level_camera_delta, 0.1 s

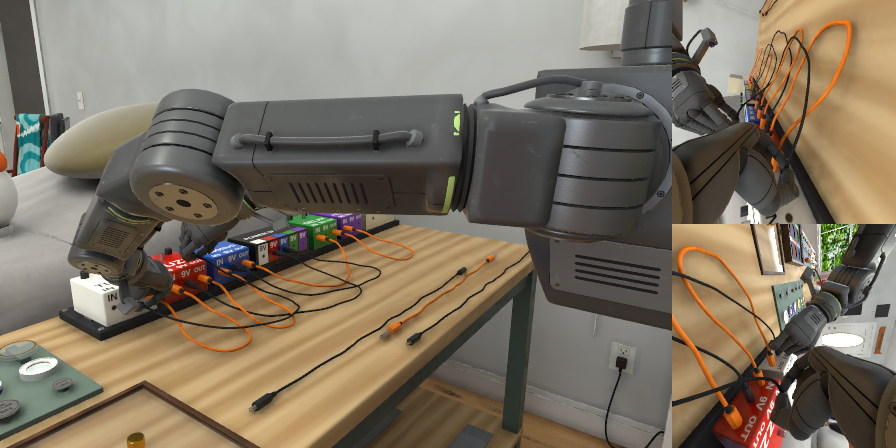R -255 276 847, -51 77 39, -61 0 -79, 0, tips 14 30 90, 16 46 92, 5 37 57, -8 35 50, -18 34 45. L -319 332 759, -46 81 37, -62 0 -78, 0, tips 16 -30 91, 16 -45 92, 5 -38 55, -9 -35 49, -18 -34 44. Base. Camera 1135, 0 25 97, 100 1 0

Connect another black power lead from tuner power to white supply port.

R500501500500500500501t500503499i500497498m500500500r500500500l500500500 L491500505500500500501t499494497i501505498m500500500r500500501l500500501 B500500500
